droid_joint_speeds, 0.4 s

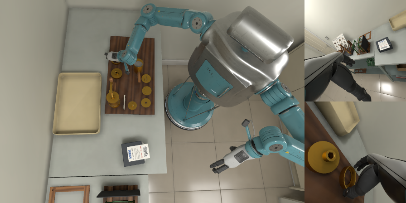R joints 38 63 -44 103 23 -103 70, 423 -508 39, -35 -28 -89, 62 -78 0, 72, tips 15 4 125, 21 91 126, 4 91 125. L joints 127 69 -90 126 84 -86 57, 441 279 337, 0 0 -100, -100 0 0, 96, tips 15 12 123, 21 -106 124, 4 -106 125. Torso joints 298. Base. Camera 725 49 1142, -25 -17 -95, -76 65 9

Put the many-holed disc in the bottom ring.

[-0.30, 0.56, 0.40, 0.53, 0.51, 0.56, 0.27, 0.19, 0.000, 0.000, 0.000, 0.000, 0.000, 0.000, 0.000, 0.000, 0.000, 0.00, 0.00, 0.00, 0.00, 0.00, 0.00, 0.00, 0.00, 0.000, 0.000, 0.000, 0.000, 0.000, 0.000, 0.000, 0.000, 0.000, 0.000, 0.000, 0.000, 0.000]
